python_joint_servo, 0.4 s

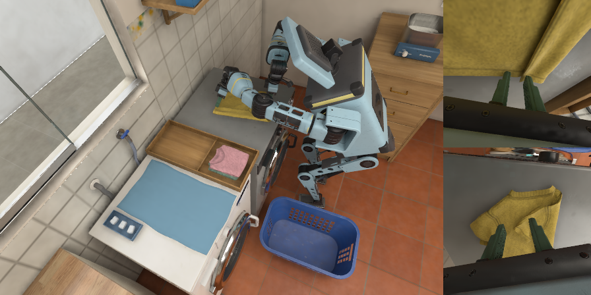R joints 138 17 -87 116 -83 90 -87, 402 -7 944, 15 2 -99, -13 99 0, 40. L joints 127 -7 -99 45 70 -89 56, 695 34 876, 36 33 -87, -12 94 31, 24. Torso joints 321. Base. Camera 250 1072 2023, 24 -53 -82, -95 -28 -10
right.servo_j([2.410, 0.290, -1.522, 2.027, -1.442, 1.576, -1.525])
right.gripper.move(0.040)
left.servo_j([2.212, -0.116, -1.721, 0.785, 1.223, -1.552, 0.973])
left.gripper.move(0.024)
torso.move(0.321)
base.move(0.000, 0.000, 0.000)

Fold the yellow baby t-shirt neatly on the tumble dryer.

right.servo_j([2.424, 0.398, -1.490, 1.992, -1.341, 1.642, -1.537])
right.gripper.move(0.044)
left.servo_j([2.203, -0.174, -1.714, 0.708, 1.218, -1.550, 0.954])
